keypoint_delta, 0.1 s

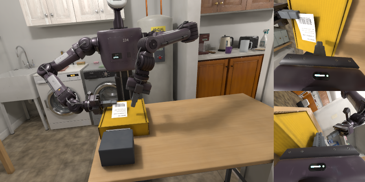R -149 340 749, 100 0 5, 2 -93 -37, 0. L -44 318 671, -34 94 -1, 94 34 4, 0. Base. Camera 436, -3 35 94, 100 8 0

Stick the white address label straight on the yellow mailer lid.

R500500500 L500500500504501500496498500 B500500500
